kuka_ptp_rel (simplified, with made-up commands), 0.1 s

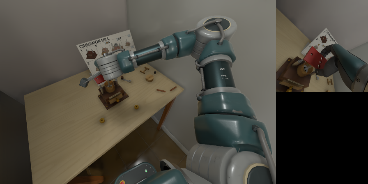R joints 108 38 -109 119 39 -69 79, 579 -41 197, 37 -12 -92, 91 26 32, 53, tips 15 11 124, 23 79 125, 6 79 125, -10 42 56, -22 42 51. Torso joints 677. Base. Camera 125 -33 553, 59 -25 -77, -40 -92 0

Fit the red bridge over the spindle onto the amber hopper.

GRIP(38.5)
